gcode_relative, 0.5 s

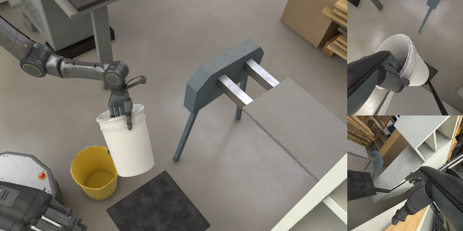R 680 -408 1378, 33 -18 -93, 94 -2 34, 114, tips 18 -13 147, 25 124 148, 5 125 149, -15 125 145, -33 123 122. L 716 157 926, 31 -69 -65, 26 -59 76, 0, tips 16 -47 147, 21 -62 149, 5 -62 150, -14 -62 144, -32 -72 129. Camera 916 -605 2131, -2 57 -82, 99 12 6

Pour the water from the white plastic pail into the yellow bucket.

T1 G91 G1 X0.1 Y0.1 Z0.0
T2 G91 G1 X-35.3 Y26.9 Z-56.3 A-6.0 B-3.5 C19.4 S0.4
T2 M100 (thumb) 2.0 -0.1 0.3
